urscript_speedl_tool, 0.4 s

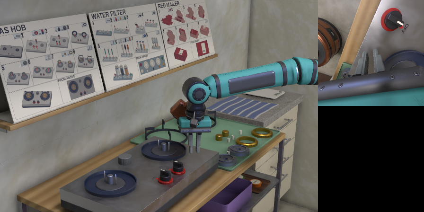R 127 688 1573, -1 100 0, -100 -1 -10, 14. Camera 831, 0 31 95, 100 0 0

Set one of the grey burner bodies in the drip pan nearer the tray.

speedl(in_tool([-0.182, -0.199, 0.041, 0.02, 0.00, 0.07]), a=5)
rq_move(223)
